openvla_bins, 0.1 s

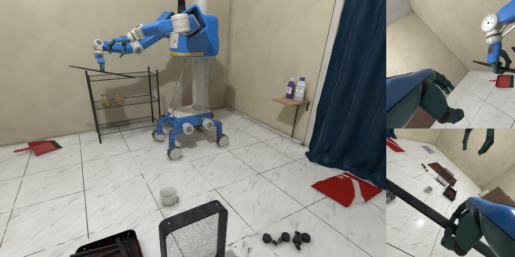R -685 -426 1680, 0 92 40, 33 38 -87, 6, tips 17 31 107, 18 60 108, 7 45 62. L -512 -495 1450, -41 86 30, 90 32 31, 50, tips 15 -15 124, 22 -79 125, 4 -80 125. Base. Camera 983, 0 -92 -40

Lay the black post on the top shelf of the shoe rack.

131 122 143 130 127 126 0 128 128 128 128 128 128 128 128 128 128 128 128 128 128 128 132 128 128 128 128 128 128 128 128 128 128 128 128
